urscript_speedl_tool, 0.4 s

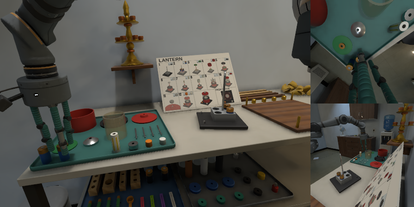R -283 229 388, -7 99 8, 98 5 19, 42. Base. Camera 286, -2 30 95, 100 7 0

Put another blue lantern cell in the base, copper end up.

speedl(in_tool([-0.001, 0.000, 0.001, 0.00, 0.00, 0.00]), a=5)
rq_move(208)
set_base([0.000, 0.000, 0.000])
